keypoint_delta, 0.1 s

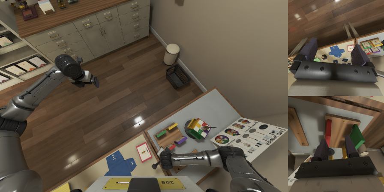R 150 875 -119, 10 99 13, -79 0 61, 46. L -325 542 277, 0 100 0, 100 0 0, 94. Base. Camera 1054, 0 94 35, 100 0 0

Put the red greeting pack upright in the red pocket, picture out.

R523509500508496489535496515 L500500500500500500500500500 B500500500
